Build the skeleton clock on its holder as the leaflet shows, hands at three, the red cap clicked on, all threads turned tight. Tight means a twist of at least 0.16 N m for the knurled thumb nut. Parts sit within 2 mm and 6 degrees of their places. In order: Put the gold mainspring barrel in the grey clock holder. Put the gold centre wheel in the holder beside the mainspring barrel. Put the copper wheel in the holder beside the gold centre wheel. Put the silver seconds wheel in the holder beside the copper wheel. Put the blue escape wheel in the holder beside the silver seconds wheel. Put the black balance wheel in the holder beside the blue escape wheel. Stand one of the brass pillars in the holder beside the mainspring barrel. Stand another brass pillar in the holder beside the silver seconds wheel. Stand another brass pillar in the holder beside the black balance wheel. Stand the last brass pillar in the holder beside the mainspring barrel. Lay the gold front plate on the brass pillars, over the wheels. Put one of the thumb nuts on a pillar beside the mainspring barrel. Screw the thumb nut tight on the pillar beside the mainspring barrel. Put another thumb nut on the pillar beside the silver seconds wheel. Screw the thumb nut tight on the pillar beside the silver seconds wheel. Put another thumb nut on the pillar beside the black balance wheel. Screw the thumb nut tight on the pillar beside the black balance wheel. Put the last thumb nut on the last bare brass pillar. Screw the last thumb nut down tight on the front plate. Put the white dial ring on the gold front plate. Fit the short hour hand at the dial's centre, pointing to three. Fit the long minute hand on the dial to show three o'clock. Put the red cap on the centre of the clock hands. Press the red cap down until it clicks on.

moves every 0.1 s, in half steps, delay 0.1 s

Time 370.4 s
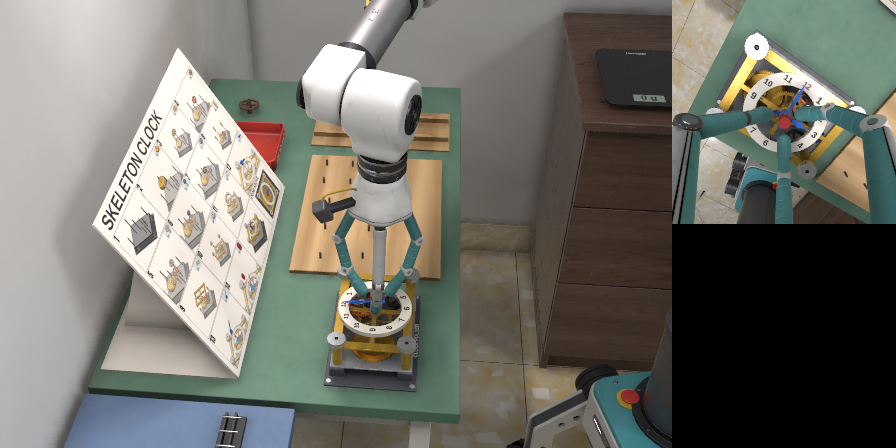C541 R508715463498600497504503600027t500480700i517510699m483510699e541629548

R502476513505500496500
R501482522504500498500
R500488526
R501494522
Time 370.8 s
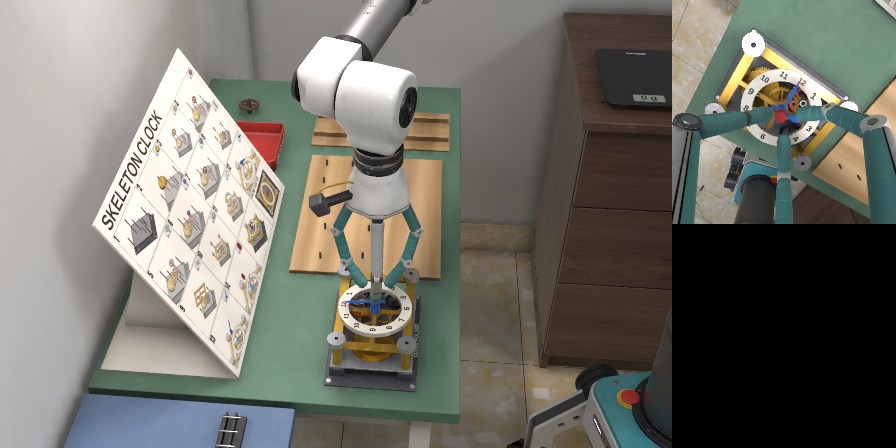C541 R508712465500600499504501600027t500480700i517510700m483510699e541627548

R502502513
R501506506
R503508499
R503510499
